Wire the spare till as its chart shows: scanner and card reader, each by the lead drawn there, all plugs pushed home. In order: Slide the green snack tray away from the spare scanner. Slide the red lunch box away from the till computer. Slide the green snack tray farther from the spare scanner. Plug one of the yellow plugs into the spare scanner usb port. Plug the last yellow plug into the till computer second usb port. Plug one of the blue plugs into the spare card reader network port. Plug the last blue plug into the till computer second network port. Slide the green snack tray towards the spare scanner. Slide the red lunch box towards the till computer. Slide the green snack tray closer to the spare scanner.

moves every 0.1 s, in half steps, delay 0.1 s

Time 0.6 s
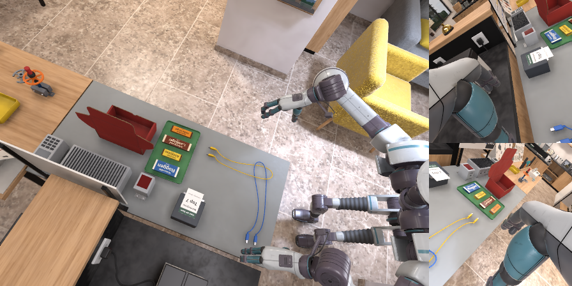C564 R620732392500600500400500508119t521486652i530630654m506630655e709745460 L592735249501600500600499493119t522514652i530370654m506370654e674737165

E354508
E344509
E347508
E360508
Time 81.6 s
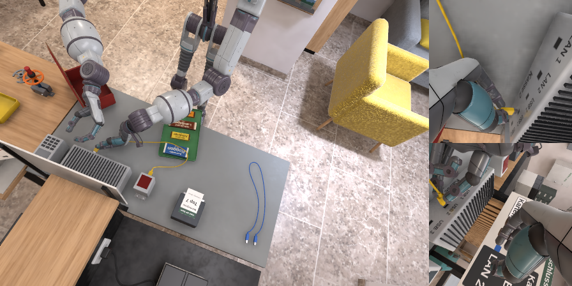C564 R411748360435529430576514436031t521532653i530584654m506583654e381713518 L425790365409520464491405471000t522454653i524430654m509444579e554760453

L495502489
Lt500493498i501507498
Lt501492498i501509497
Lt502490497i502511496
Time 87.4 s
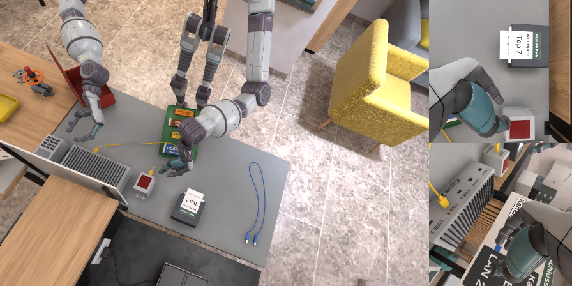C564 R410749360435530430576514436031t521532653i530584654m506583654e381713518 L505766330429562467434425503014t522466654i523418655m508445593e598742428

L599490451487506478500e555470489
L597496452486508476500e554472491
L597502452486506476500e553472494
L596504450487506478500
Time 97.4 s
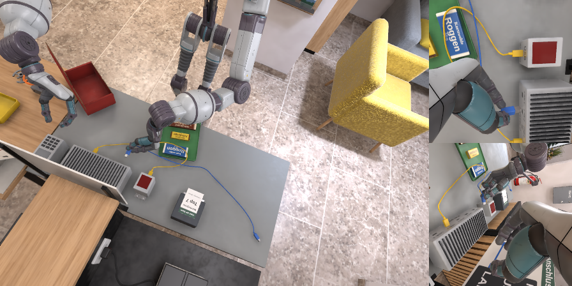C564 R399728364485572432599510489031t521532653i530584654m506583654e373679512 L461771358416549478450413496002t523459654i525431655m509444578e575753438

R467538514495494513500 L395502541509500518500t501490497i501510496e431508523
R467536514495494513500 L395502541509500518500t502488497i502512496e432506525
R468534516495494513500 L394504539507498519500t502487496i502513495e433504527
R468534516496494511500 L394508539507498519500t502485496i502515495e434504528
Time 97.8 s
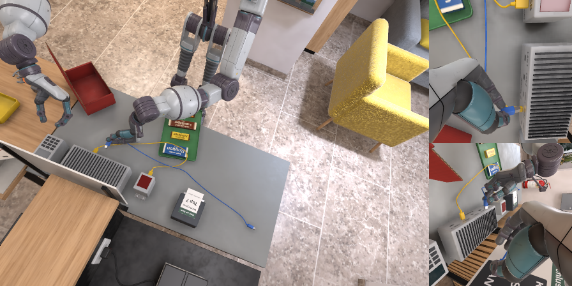C564 R392735366483568429598518494031t521532653i530584654m506583654e372682515 L439771367410540481462408490001t523459653i525431655m509444578e561755443

R468538516496492511500 L395516541507498519500t502484495i502517494e438502528
R467536514497492513500 L396524538508498521500e457492508
R467532514495494513500 L397528535509498522500e475478486
R471532514496494511500 L402536533509500522500e482470473
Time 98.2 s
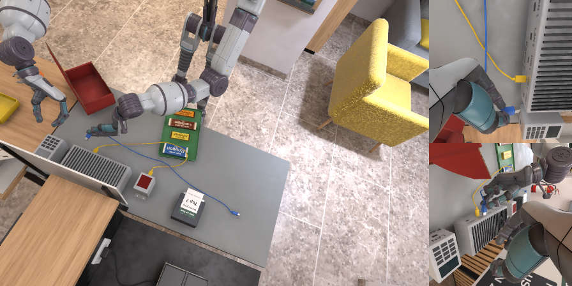C564 R385742370481565426597526498031t521532653i530584654m506583654e372684518 L416774375406528482474405485001t523459653i524431655m509444578e549754447

R475530512496496511500 L410542531508500521500e480468470
R476522510497496508500 L419542525508500516500e476464469
R480520510499496507500 L436540519505500511500e474466475
R484518508498496505500 L453540512504500507500e473470482
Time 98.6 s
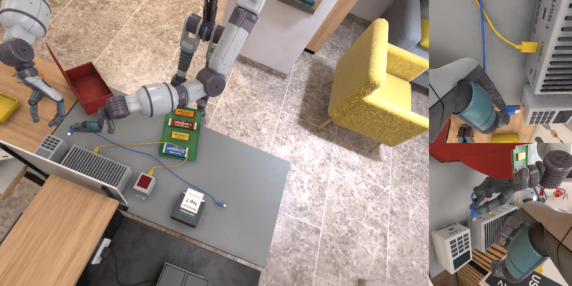C564 R380748372479561424594533501031t521532653i530584654m506583654e371686520 L397781381403516482488403479001t523459653i524431655m509444578e543747441

R489512505498498505500 L466536508e476474487
R491510504 L475532503e478476486
R496506502499498503500 L487520502t500483495i503518494e487484491
R498502501 Le496492496
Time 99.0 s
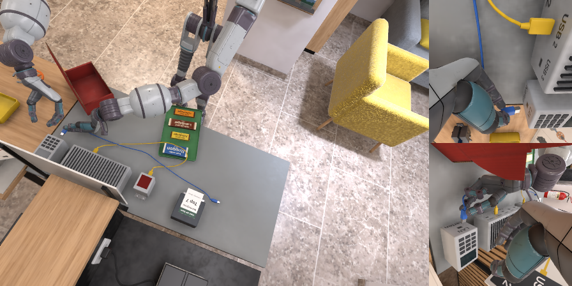C564 R377751373478560423593536502031t521532653i530584654m506583654e371687522 L388788383402513482492403477001t523459653i524431655m509444578e538742439

R500498500500500500500 L500500500t500485496i503516495
Lt501490497i502510496
Lt501492498i501509497
hold
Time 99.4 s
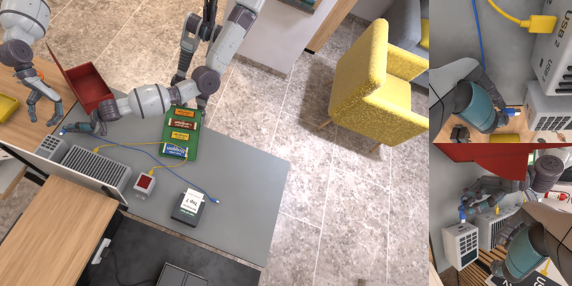C564 R377751373479560423593537503031t521532653i530584654m506583654e371687522 L388789383402513482491403477001t521459653i525431656m509444578e537741438

hold
hold
L502498499
hold
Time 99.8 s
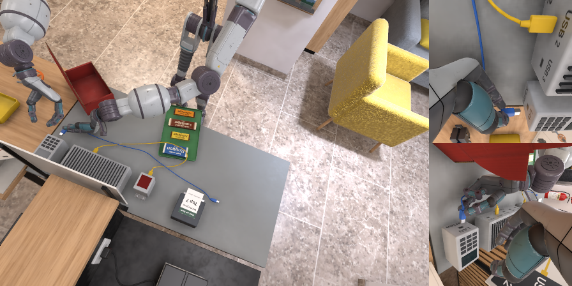C564 R376751373479560423593537503031t521532653i530584654m506583654e371687522 L388789383403513482491403477001t521459653i524431656m509444578e537741438

hold
hold
L496504496507498501500e493486490
L492508488515494499500e485474483
L492508484517494498500t501490498i502510497e480470481
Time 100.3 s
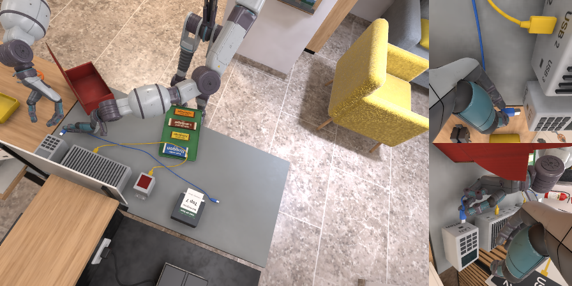C564 R377751373479560423593537503031t521532653i530584654m506583654e371687522 L388789383403513482492403475001t521459653i524431656m509444578e537740437

L494508487512496496500t501489497i502512496e480476487
L497502490t501491498i502509497e488484493
L498498496502500499500e495492498
Li501509497
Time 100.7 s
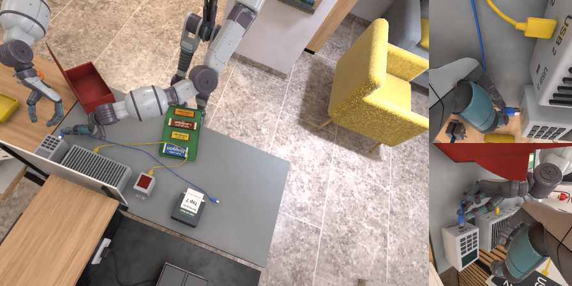C564 R376751373479560423593537503031t521532653i530584654m506583654e371687522 L386790380403516479492406467001t521459654i525431656m509444578e534735435

hold
hold
hold
L500500496
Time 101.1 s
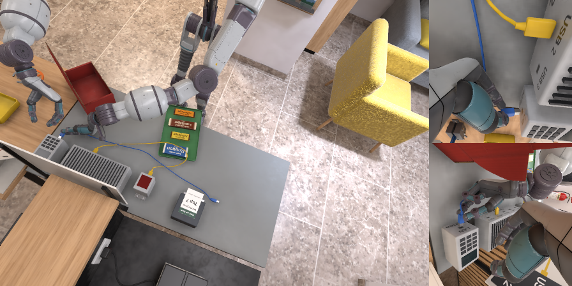C564 R376751373479560423593537503031t521532653i530584654m506583654e371687522 L386790380403516480491406467001t521459654i524431655m509444578e533735435

L498500492e496486491
L496498488e494480487
L497498490e494482487
L496504493i502510497e492486493
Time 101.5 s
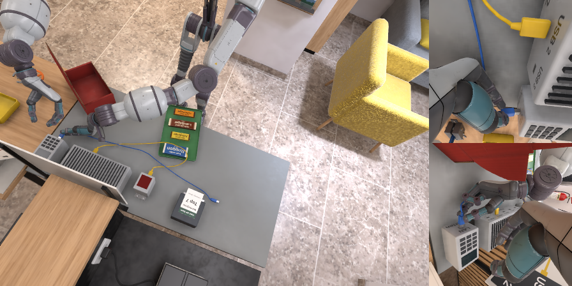C564 R376751373479560423593537502031t521532653i530584654m506583654e371687522 L386790378403516480491406467001t521459654i524431655m509444578e533733433

L494502492t502489497e490486494
Lt502488497i502512496e491490495
Lt503487496i502515495
Lt503486496i503516494
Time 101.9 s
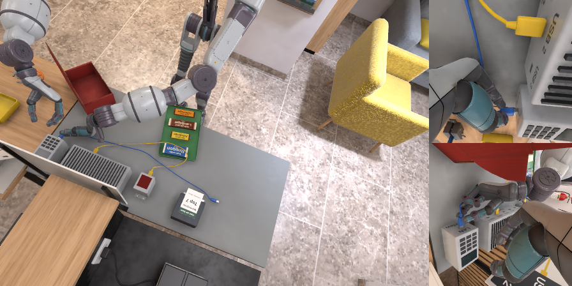C564 R377751374479560423593537502031t521532653i530584654m506583654e371687522 L385790378403516480491406467000t520458653i525430656m509444578e532731432

Lt503484495i503518493
Lt504479493i504523491m500500501
L496502493t505468487i506534484m500501502
L495502489501500502500t507462483i508540479m500500501e488488499
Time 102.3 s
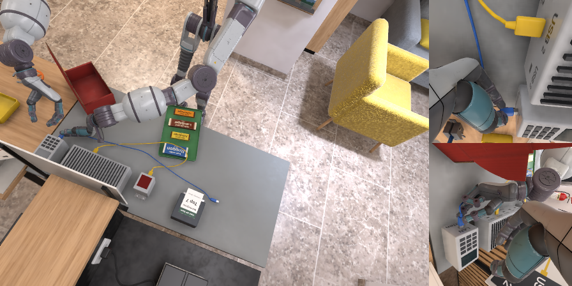C564 R377751373479560423593537503031t521532653i530584654m506583654e371687522 L385790377403516480491406467000t519457653i524431655m509444578e531731432

L493502486502500504500e487484495
L491500482m500500499e485482496
L491500482500498504500e484486499
L489498483e480484501
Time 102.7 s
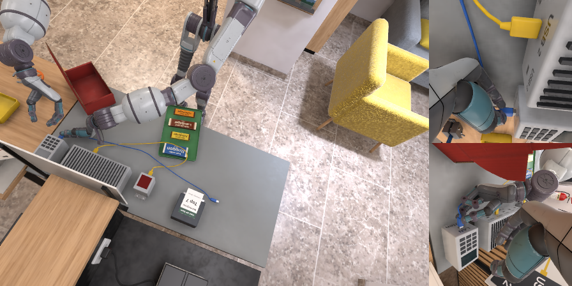C564 R377751374479560423593537503031t521532653i530584654m506583654e371687522 L385791376403515480492406466000t517455652i525430656m509444579e530729431

L490498480500500504500e479482502
L489500483e477484503
L491498482
hold
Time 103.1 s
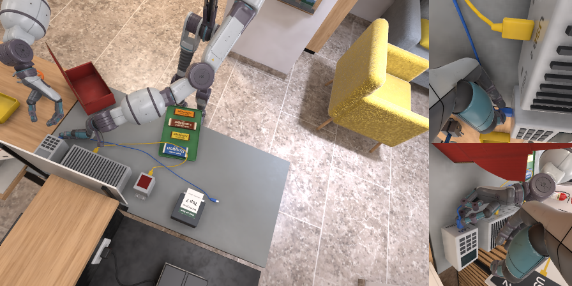C564 R377750374479560423593537503031t521532653i530584654m506583654e371687522 L384792375403513480495406465000t516454652i524430656m509444579e528727431

hold
L491498487
hold
L494498492
L498498496e505494491
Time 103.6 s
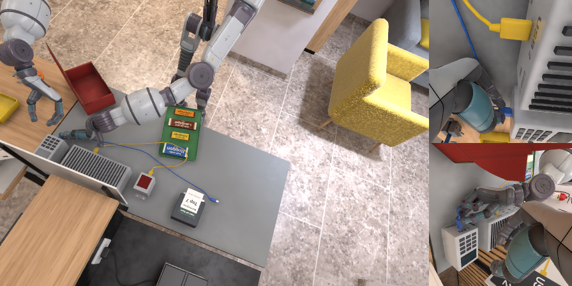C564 R377750374479560423593537502031t521532653i530584654m506583654e371687522 L384792374403513481494406465000t515454651i524430656m509444579e528726431

L501500502500500500500e511492486
L503500505t507473490i505532486e512492488
L504500507t502490497i501511496e508498494
Lt499500500i499499500e505500497
